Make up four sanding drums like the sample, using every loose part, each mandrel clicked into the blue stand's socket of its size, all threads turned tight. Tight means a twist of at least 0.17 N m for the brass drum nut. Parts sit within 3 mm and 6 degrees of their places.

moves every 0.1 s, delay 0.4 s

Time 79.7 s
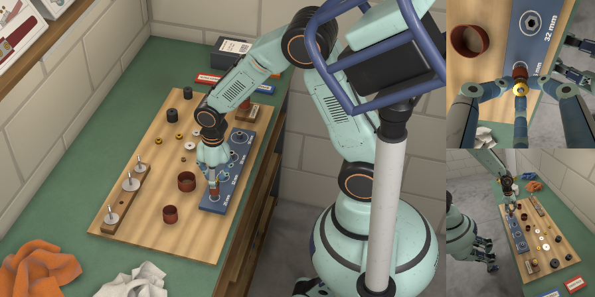C543 R497785526500600500581500442021t500482647i516509647m483510647e549656504

R500500501500546500500i483492490m518488489
R500499501501551500500t500514493i481491489m519487488
R500499500501551500500t500517491i478489486m523485484
R500500500501550500500t500519489i475487483m526483481
R500499500500550500500t500520488i474486482m527483480
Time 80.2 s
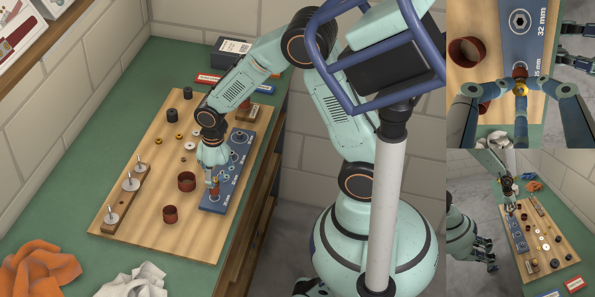C543 R497785526500600500560500420018t500483646i515508646m486509646e549656504

R500499500500550500500t500520489
R500499501500551500500m527482480
R500499500501550500500t500520488
R500499500501551500500
R500499500500551500500
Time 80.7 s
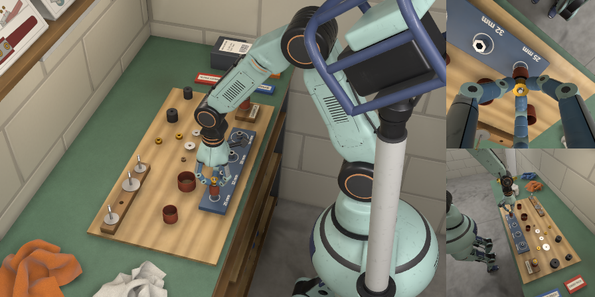C543 R497785526500600500469500405017t500483645i515508645m486509646e549656504

R501499500500550500500
R501499500500550499500
R500499500500550499500t500521488i473487481m527481479
R500499500501550500500
R500499500501550500500
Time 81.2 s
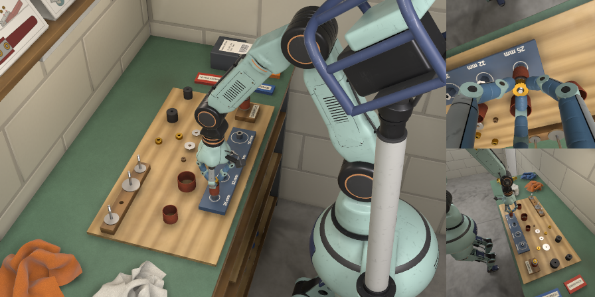C543 R497785526500600500404500471017t500483645i515508645m486509646e549656504

R500499500500551500500
R500499500500551500500
R501499500500551500500
R500499500501551500500
R500499500501551500500t500516492i478491487m521484485
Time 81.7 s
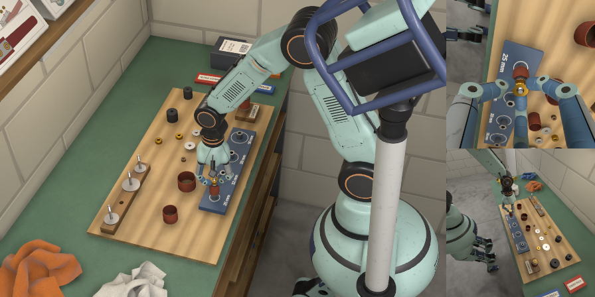C543 R497785526500600500420500560017t500483645i514508645m486509646e549656504

R500499500500540500500t500514493i480493489m519485487
R500499500500519500500t500515492i478493487m520484485
Rt500518491i474492485m522482483
Rt500520488i471491482m524480480
Rt500521488i470491481m525479479
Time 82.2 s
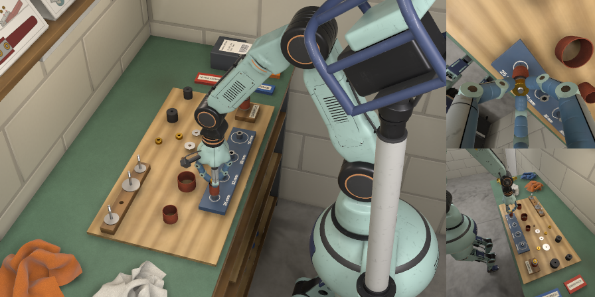C543 R497785526500600500501500600018t500483645i516507645m487509646e549656504

R499499500500508500500
R499499500500521500500
R499499500500522500500
R499499500500512500500
Ri469492481m524477479
hold
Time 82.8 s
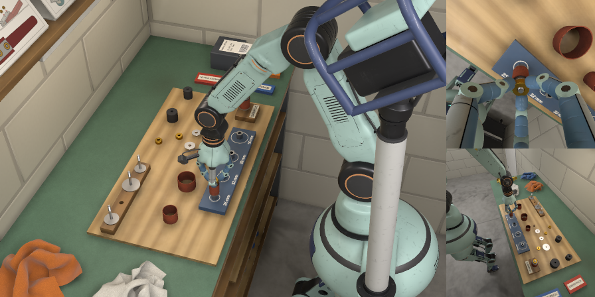C543 R497785526500600500514500599017t500483645i516506645m487509646e549656504

hold
R500499500500501500500t500511495i484495492m514488491
Rt500501500i500499500m501500500
Rt500498500i502501500m498501500
Rt500496500i503503500m496501500
Rt500493500i505505500m491503500
Rt500492500i505506500m490502500
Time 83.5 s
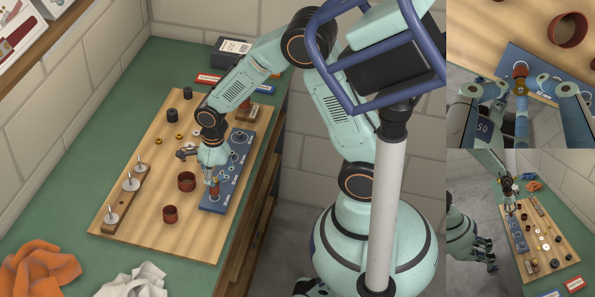C543 R497785526500600500533500594018t500483645i517506645m488510646e549656504

Rt500495501i503505501m493501501
hold
hold
hold
hold
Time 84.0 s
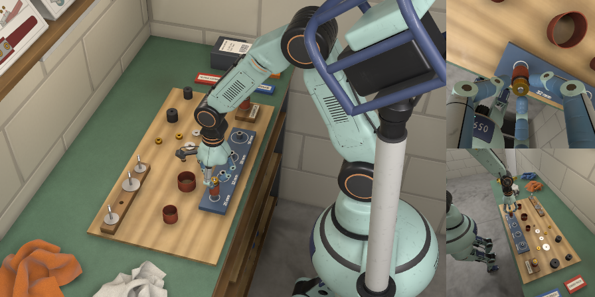C543 R497785526500600500534500594033t500475646i522510646m480514646e549656504

hold
R498494501
R496483502500499500500
R485481508500497500500
R468487516500495500500
R455495522500493500500
R451500524500492500500
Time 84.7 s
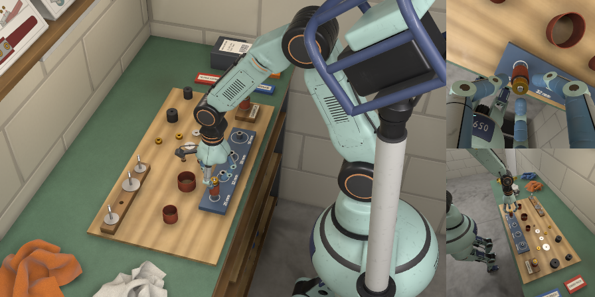C543 R496783526500600500534500594038t500473647i523513647m476514647e549656504

R452503524500491500500
R452504524500490501500
R452505524500490501500
R452505523501491501500
R454505523501492501500
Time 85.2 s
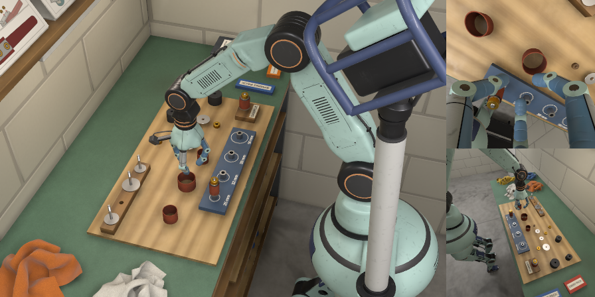C543 R476778536501600500522500597038t500473647i523513647m476514647e541661508

R455505522500492501500
R463504518500494501500
R473503514500496501500
R485501508
R494501503
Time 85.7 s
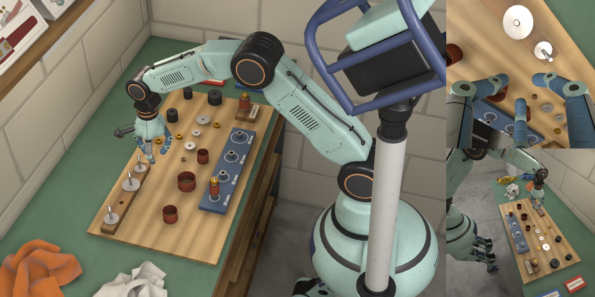C543 R451781549501600500505500600038t500473647i523513647m476514647e524679517

hold
hold
hold
R500509500t500505500i495498500m505497500
R499519500
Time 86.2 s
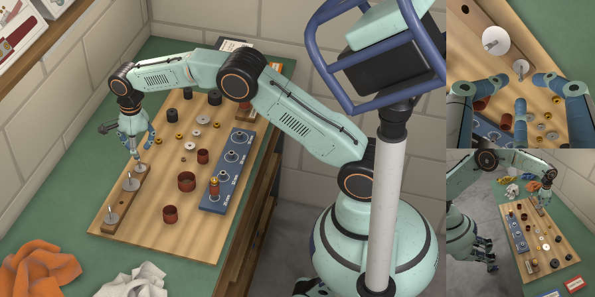C543 R440782554500600499500501600038t500473647i523513647m476514647e515692521

R499525500t500506500i495498500m505497500
R500526500t500504499i496497499m505497498
R501523500t500510496i488493495m512493494
R500518500t500501500i499499500m501499500
R500514500t500498501
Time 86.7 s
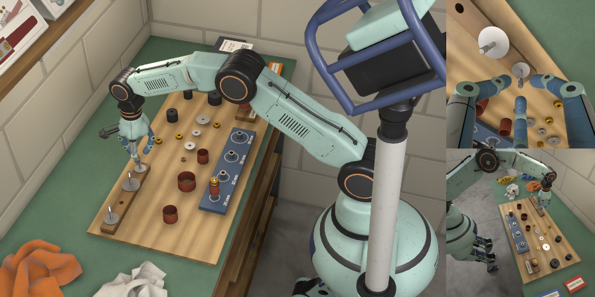C543 R440787554500600500500500600030t500478647i520512647m480512647e515693521

R500509500
R500505500
Rm499501500
hold
hold
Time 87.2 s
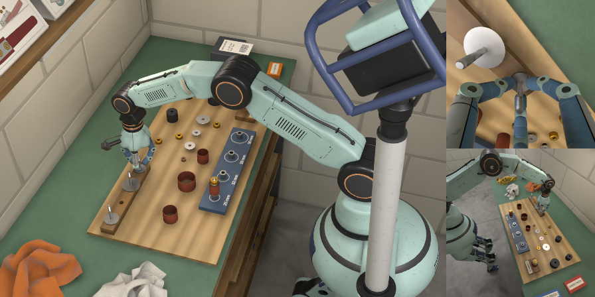C543 R440798554500600500500500600020t500481646i516509646m484509646e512698522

Rt500504500i496498500m504498500
R501500500
Rt500504500i496498500m504497500
Rt500504500i496497500m504497500
Rt500504500i496497500m504497500
Rt500504500i496498500m504498500
Rt500501500i497499499m503499499
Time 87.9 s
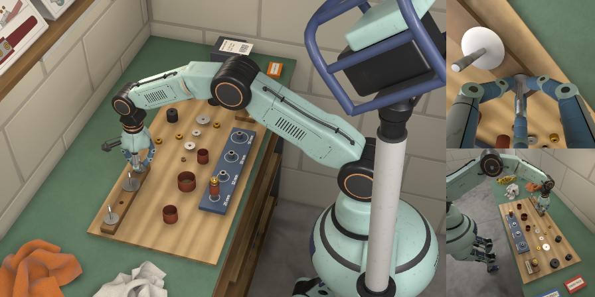C543 R440798554500600500500500600017t500483646i514508647m485509647e512699522

Rt500506497i492495495m508495495
Rt500510495i487492492m513492492
Rt500511494i486492491m514492491
hold
Ri486493491m514493491
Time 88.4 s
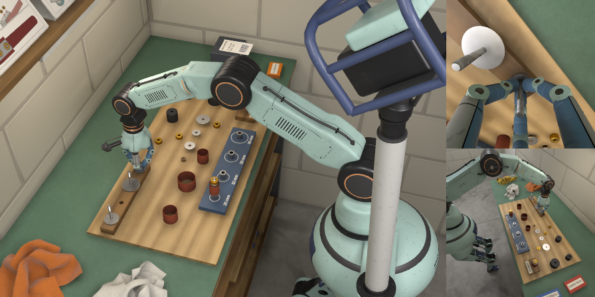C543 R440798554500600500500500600006t500488646i510506647m490505647e512698522

Ri486492491
Rt500511495i485492491m515492491
Rt500511494
Ri485492490m515492490
Ri484491490m516492490
hold
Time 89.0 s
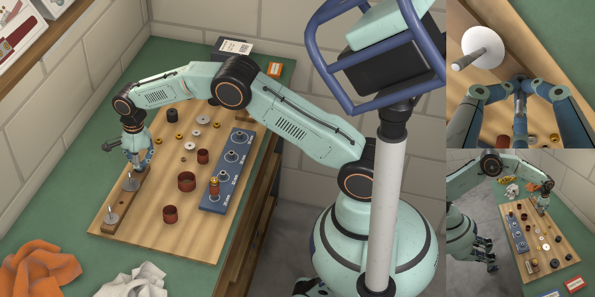C543 R440798554500600500500500600002t500490645i508504645m492504645e512698522

R500494500
R500483500
R510477499
R526478498
R540481496
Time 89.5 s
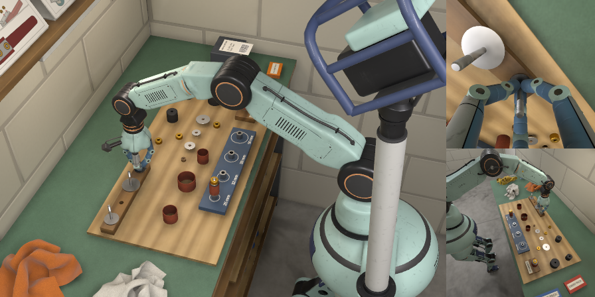C543 R440798554500600500500500600002t500490645i508504646m492504646e512698522

R547487495
R550491496
R551493496
R550494496
R550495495
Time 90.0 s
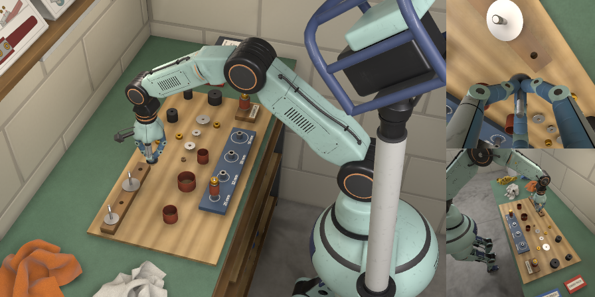C543 R453788553499600500500500600002t500490645i508504646m492504646e520685520

R550495495
R550495496
R548495496
R545496496
R537497497
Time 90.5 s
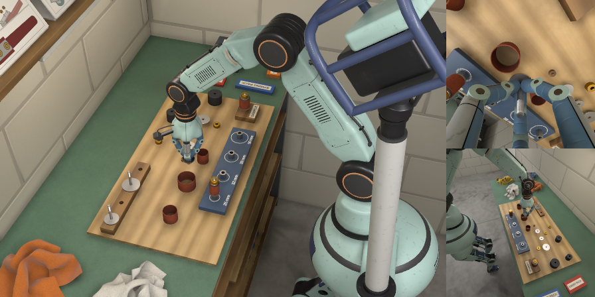C543 R481785550499600500500500600002t500490645i508504646m492504646e536667517

R526497498
R515498498
R506499499
hold
hold
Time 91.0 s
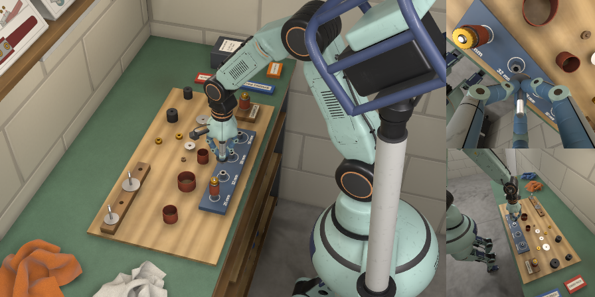C543 R504783549499600500500500600002t500490645i508504646m492504646e551657512

R494507497
R489514495
R490515496
R495512498
R500509499
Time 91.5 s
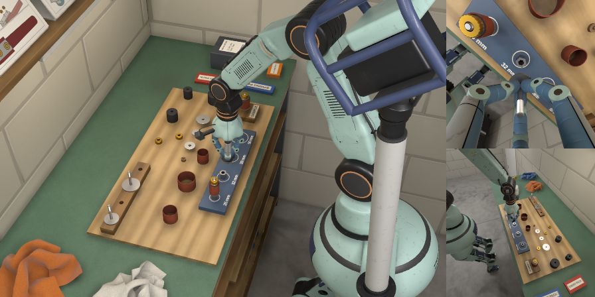C543 R506782548500600500500500600002t500490645i508504646m492504646e553656512

R501509500
R500508500
R499507500i484492489
R500504500
hold
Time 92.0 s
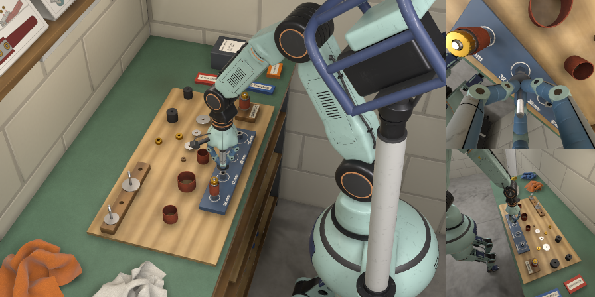C543 R503789546500600500500500600002t500490645i508504646m492504646e547659514

hold
R500500500
R500501500
R500504500
R500507500
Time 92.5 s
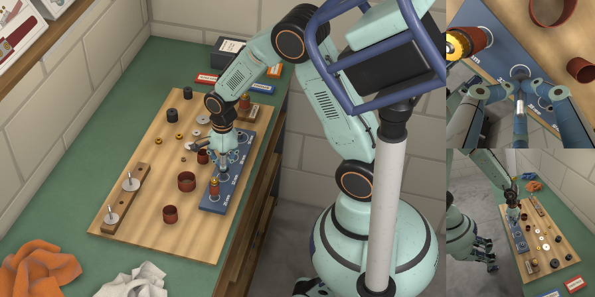C543 R503792547500600500500500600002t500490645i508504645m492504646e546660515

R499508500
R499508500
R500507500
R500508500
R500509500500499500500
R500509501
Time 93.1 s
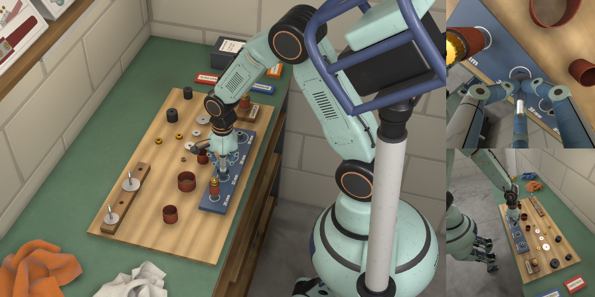C543 R503795546500600500500500600002t500490645i507504645m492504646e544662516

R500509501
hold
R500505500
R500501500
R500497501
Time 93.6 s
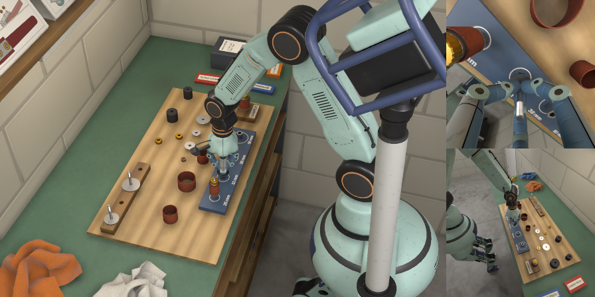C543 R503795546500600500499500600002t500490645i507504645m492504645e544662517

R500495501
hold
hold
Rt500509495i488493492m512494492
Rt500503499i496498498m504498498
Rt500499500i501501500m499501500
